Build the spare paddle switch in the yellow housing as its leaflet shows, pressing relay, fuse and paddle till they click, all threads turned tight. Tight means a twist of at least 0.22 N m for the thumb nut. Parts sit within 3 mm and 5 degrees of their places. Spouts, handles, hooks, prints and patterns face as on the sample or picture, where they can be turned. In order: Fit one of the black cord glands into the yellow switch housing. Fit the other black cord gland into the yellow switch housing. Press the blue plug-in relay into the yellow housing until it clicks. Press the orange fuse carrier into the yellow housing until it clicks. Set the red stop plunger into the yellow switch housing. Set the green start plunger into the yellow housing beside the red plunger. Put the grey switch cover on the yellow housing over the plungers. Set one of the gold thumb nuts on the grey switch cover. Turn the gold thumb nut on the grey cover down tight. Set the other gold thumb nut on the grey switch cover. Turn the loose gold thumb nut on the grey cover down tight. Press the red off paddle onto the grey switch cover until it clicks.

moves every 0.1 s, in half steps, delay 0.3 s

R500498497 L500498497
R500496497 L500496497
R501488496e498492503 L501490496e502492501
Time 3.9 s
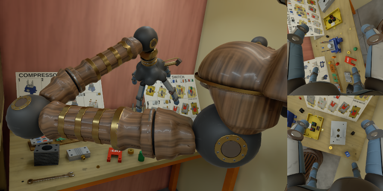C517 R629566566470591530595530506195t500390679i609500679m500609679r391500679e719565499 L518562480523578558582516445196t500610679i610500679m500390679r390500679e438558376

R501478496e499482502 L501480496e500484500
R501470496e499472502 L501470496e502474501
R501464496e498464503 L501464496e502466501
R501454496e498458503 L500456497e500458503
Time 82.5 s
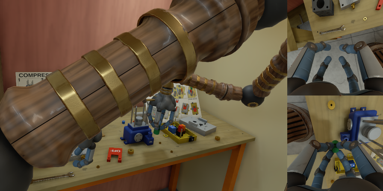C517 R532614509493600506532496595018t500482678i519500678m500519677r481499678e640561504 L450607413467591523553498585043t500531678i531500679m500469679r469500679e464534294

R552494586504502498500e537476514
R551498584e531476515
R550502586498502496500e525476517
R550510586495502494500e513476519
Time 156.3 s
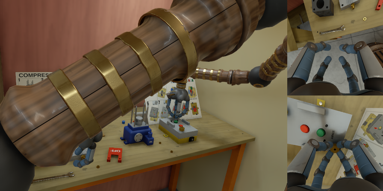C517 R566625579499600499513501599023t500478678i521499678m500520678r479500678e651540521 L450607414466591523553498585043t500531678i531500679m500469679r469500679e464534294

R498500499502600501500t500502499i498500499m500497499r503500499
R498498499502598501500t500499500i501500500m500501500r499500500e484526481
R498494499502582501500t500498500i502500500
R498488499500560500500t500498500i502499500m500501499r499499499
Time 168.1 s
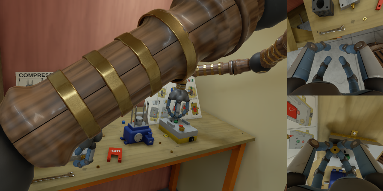C517 R566626579500600500472500404023t500478677i522500677m500521677r479499677e653525529 L450607414466591523553498585043t500531678i531500679m500469679r469500679e464534294

R502500497500600500500
R502500497500600500500e489526488
R502500497500600500500
R502500497500600500500
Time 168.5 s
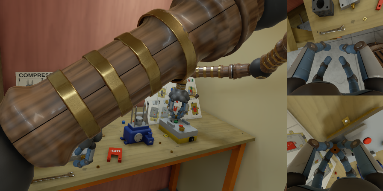C517 R566626579500600500415500448023t500478677i522500677m500521677r478499677e653532526 L450607414466591523553498585043t500531678i531500679m500469679r469500679e464534294

R502500497500600500500e488526486
R502500497500600500500
R502500497500600500500m501485492r516500492
R502500497500600500500e484528484
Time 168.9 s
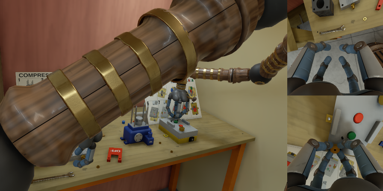C517 R566626579500600500402500521023t500478677i522501677m500521677r479500677e652538522 L450607414466591523553498585043t500531678i531500679m500469679r469500679e464534294

R502500497500598500500
R502500497500600500500
R502500497500602500500e480528483
R502500497500604500500
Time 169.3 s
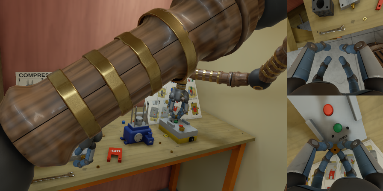C517 R566626579500600500436500577023t500478677i522501677m500521677r479500677e651542519 L450607414466591523553498585043t500531678i531500679m500469679r469500679e464534294

R502500497500604500500
R500500497500604500500e477526481
R500500497500604500500
R502500497500604500500e475524480
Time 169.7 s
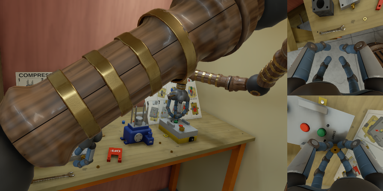C517 R566626579500600500519500598023t500478677i522501677m500521677r479500677e647551513 L450607414466591523553498585043t500531678i531500679m500469679r469500679e464534294

R501500498500604500500
R501500498500604500500t500507496i488499494m500489494r511500494e474522482
R501500498501604498500t500503499i496500498m500496498r504500498
R501500498501602498500t500499500i501500500m500501500r499500500e474518482
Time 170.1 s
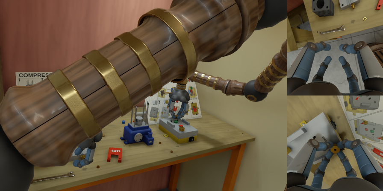C517 R566626579500600499583501556023t500478677i522500677m500521677r479500677e643557508 L450607414466591523553498585043t500531678i531500679m500469679r469500679e464534294

R501494498500586500500t500499500i501500500m500501500r499500500
R501488498502564501500t500498500i502500500m500502500r499500500
R501490498503534500500i502500500m500502500r498500500
R501494498501510498500t500497499i503501499m500503499r497500499
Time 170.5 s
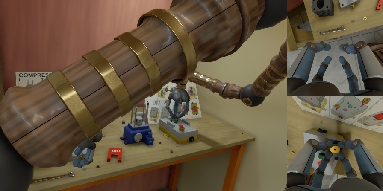C517 R566626579500600499599500485027t500476678i524500678m501523677r477500678e638561504 L450607413466591523553498585043t500531678i531500679m500469679r469500679e464534294

R501496498m500502500r497500499
R501498498500500500500i501500500
Rt500498501i501500501m500503501r497500501
R501498498500496500500t500498501i502500501m499503501r497500501
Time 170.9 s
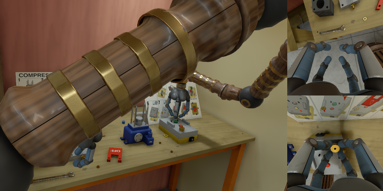C517 R566624579500600500595500470033t500473677i527501677m501526677r475500677e637562503 L450607413466591523553498585043t500531678i531500679m500469679r469500679e464534294

R501498498500478500500t500498501i502500501m499503501r497500501e505490511
R503498500500456500500m499502501r498500501
R503498500500428500500t500499501m500502501
R503498500499408502500i501500501e520476524
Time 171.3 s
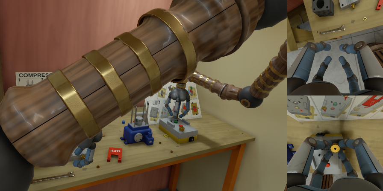C517 R566624579500600500596500473037t500471678i528500678m500528678r472500678e637562503 L450607414466591523553498585043t500531678i531500679m500469679r469500679e464534294

R503498500499398502500
R504498501500396500500e519470528
R501498498500396500500
R503498500499396502500e516470526
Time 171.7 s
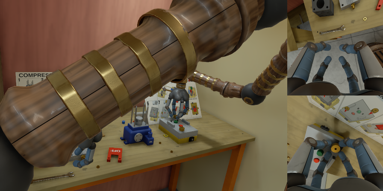C517 R566624579500600500592500540040t500470679i530500679m500530679r470500679e642558507 L450607414466591523553498585043t500531678i531500679m500469679r469500679e464534294

R501498498499396502500
R501498498500396500500e513468526
R501498498500396500500
R503496500500396500500e510464527
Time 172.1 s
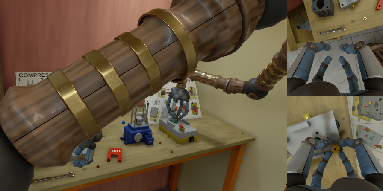C517 R566625579500600500545500589040t500470679i530500679m500530679r470500679e645553511 L450607414466591523553498585043t500531678i531500679m500469679r469500679e464534294

R501498498499398502500
R503498500499400502500
R504498498498400499500e503466524
R501496498500400500500
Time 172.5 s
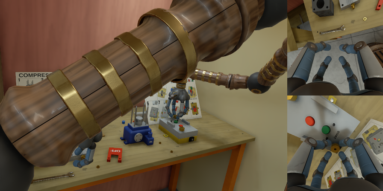C517 R566624579500600500459500591040t500470679i530500679m500530679r470500679e650545517 L450607414466591523553498585043t500531678i531500679m500469679r469500679e464534294

R501498498500402500500
R501498498500402500500e499468522
R501498498500400500500
R501496498500400500500
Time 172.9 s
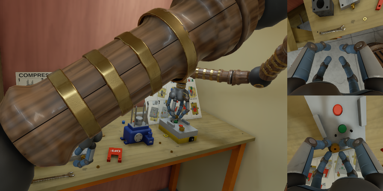C517 R566625579500600500407500537040t500470679i530500679m500530679r470500679e652539521 L450607414466591523553498585043t500531678i531500679m500469679r469500679e464534294

R501498498500402500500e496470519
R501498498500402500500
R501498498500400500500
R501496498500402500500e492472514
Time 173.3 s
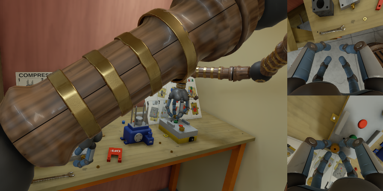C517 R566625579500600501407501463040t500470679i530500679m500530679r470500679e653532525 L450607414466591523553498585043t500531678i531500679m500469679r469500679e464534294

R502498497500404500500
R501498498500404500500t500504500i496500500m500497500r503500500e491468516
R502502497498404499500t500509500i491500500m500492500r508500500e489464519
R501500498500406500500t500502499i497500499m500498499r502500499e486450524
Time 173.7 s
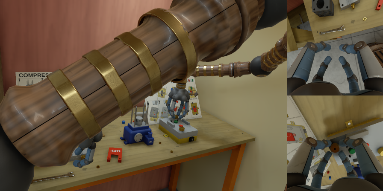C517 R566624579500600501449501414040t500470679i530500679m500530679r470500679e653527528 L450607414466591523553498585043t500531678i531500679m500469679r469500679e464534294

R501504498499420502500t500501500i498500500m500499500r501500500e483456520
R501504498500440500500t500501500i495500500m500496500r504500500
R502504497500482500500t500500501i496500500m500497501r504500501
R501500498500528500500t500499500i495500500m500495500r505500500
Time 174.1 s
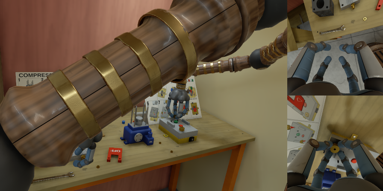C517 R566625579500600500524500403032t500474679i525500679m500526678r474500678e652516533 L450607414466591523553498585043t500531678i531500679m500469679r469500679e464534294

R501500498499564502500t500503499i495499498m500497499r503500499e500546483
R501500498500586500500t500509496i488500494m500491495r510500494e504562473
R502500497500594500500t500513494i482500490m500484491r516500491
R501498498500596500500t500513493i480501488m500483490r519499489
